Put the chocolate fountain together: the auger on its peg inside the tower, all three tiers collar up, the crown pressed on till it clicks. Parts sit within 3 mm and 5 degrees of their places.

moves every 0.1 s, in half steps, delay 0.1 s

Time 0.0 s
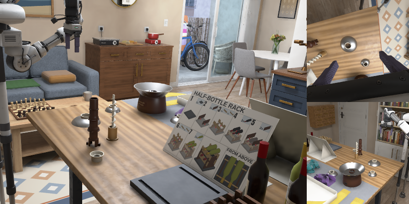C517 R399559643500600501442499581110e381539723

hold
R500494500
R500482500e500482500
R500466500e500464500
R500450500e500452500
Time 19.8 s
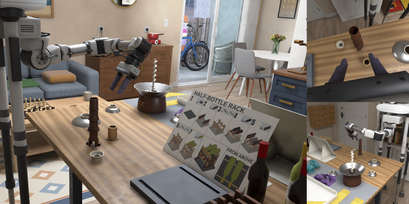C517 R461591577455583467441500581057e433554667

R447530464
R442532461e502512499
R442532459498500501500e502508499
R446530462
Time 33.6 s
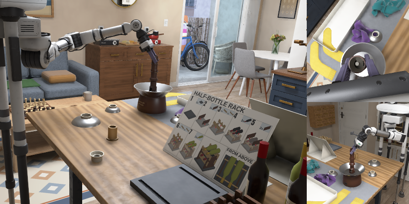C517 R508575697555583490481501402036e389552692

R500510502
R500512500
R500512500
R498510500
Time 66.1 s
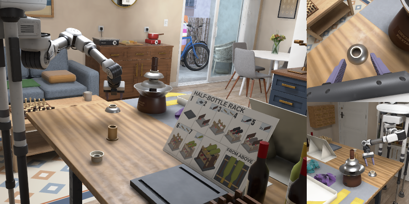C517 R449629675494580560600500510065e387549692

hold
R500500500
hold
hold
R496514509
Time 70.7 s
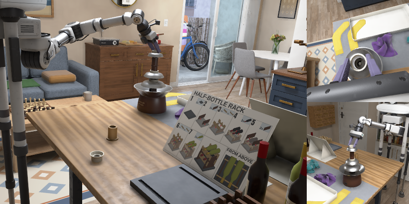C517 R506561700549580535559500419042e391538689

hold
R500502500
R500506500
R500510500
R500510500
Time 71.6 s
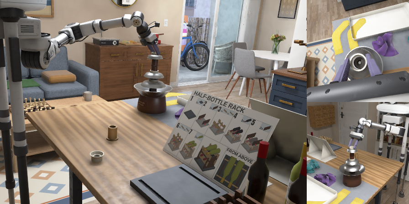C517 R506564699549580535559500419042e391540689

R500512500
R500512500
R500512500
R500510500
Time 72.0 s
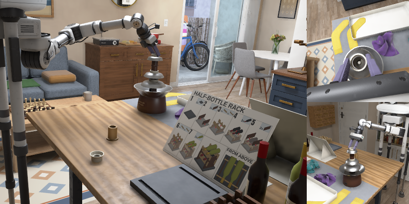C517 R506566699549580535559500419042e391541690

R500510500
R500512500
R500512500
R500512500
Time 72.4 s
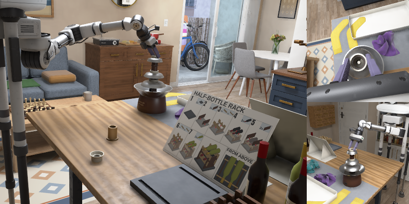C517 R506568699549580535559500419042e391542690

R500510500
R498512500
R500512500
R500512500
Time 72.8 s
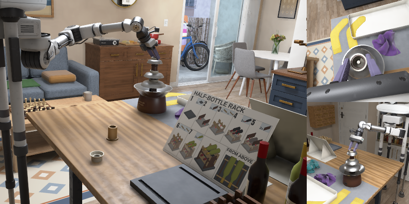C517 R506571699549580535559500419042e390543690

R500510500
R500510500
R500512500
R500512500
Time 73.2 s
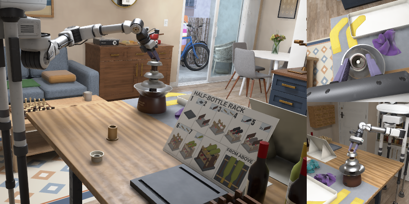C517 R506573700549580535559500419042e390544691

R500512500
R500510500
R500512500
R500512500
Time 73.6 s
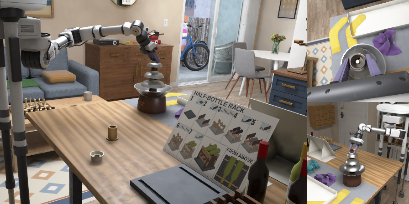C517 R506575700549580535559500419042e390546691

R500512500
R500510500
R498510500
R500512500
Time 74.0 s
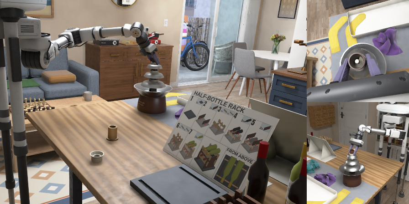C517 R506578699549580535559500419042e390546691

R500512500
R500500500
hold
hold
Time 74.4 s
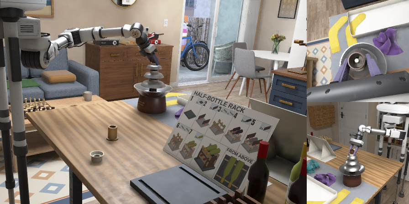C517 R506578700549580535559500419042e389547691

hold
hold
hold
R500500500500500500522
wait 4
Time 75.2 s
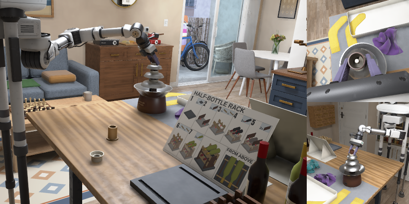C517 R506578699549580535559500419047e389547691

hold
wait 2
R490484491
R479464484500500500511
R465440475
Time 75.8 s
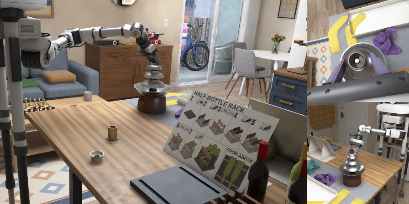C517 R506577699549580535559500419064e389546691

R459430467
R465440450500504500500
R480460433500508502500
R494486408500516502500
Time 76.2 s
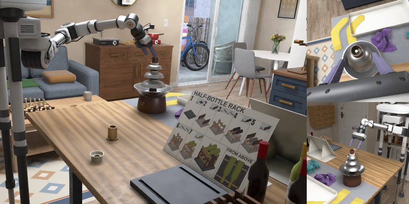C517 R498565692549580535558500419075e384540691

R504506387500524502500
R504524377500532502500
R502532379498536501500
R497538380498540501500
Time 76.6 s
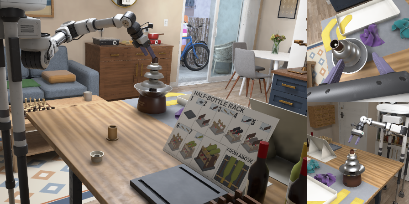C517 R498566668554580526542501409075e387539690

R495540381500540502500
R491544380500540502500
R488546384500540502500
R484546383498542501500
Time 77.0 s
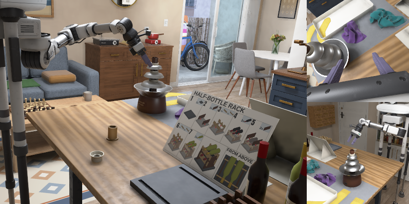C517 R497573647557581512519501402075e390543690

R480546384500542502500
R477548385500540502500
R473550386500540502500
R471550387500540502500
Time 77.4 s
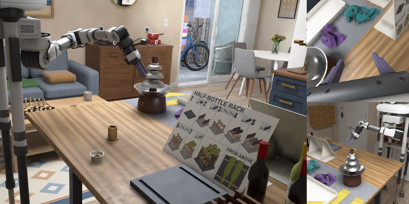C517 R492584621557582493488500401075e398549689

R466550388500540502500
R464550390500540500500
R461550391500540500500
R458552395500542502500
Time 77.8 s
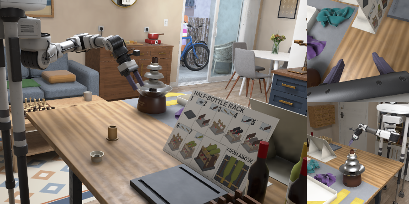C517 R486593602553582480464500407075e404553687

R454552396500542502500
R452554397500540502500
R450552397501540502500
R445554399502540500500
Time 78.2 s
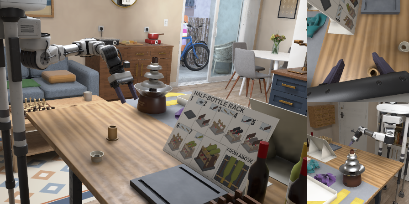C517 R477603581545583466439500421075e414559683

R442554401500540500500
R440556404500540502500
R439556406501540502500
R436560412502538500500
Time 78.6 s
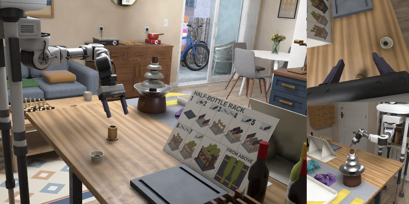C517 R466614561533583456420500441075e426564675

R437562414500534500500
R443564424500526500500
R456562435500516500500
R474550454500508500500
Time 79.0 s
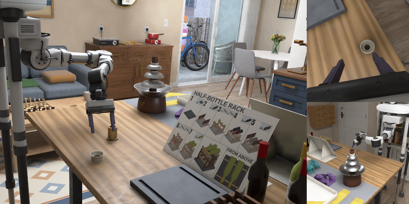C517 R454626544522584450408500461075e437572663

R491536471
R500520485
hold
hold
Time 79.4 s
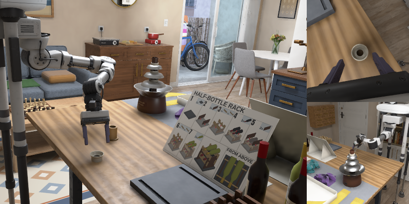C517 R451634537520584449407500464075e441578656

hold
hold
R501516490
R500532477
R502546468
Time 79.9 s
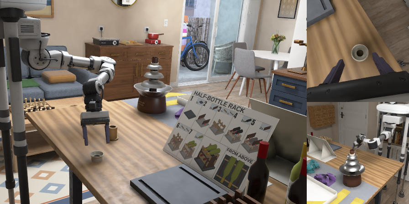C517 R451635536520584449407500464075e441579656

R506546467
R507540473
R507528481500500500466
R502518490
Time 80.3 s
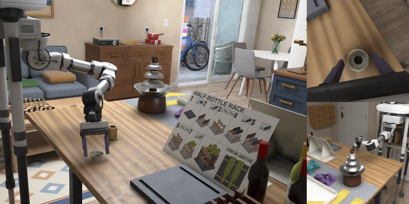C517 R452645529520584449407500464075e444586648

R501508496
hold
hold
hold
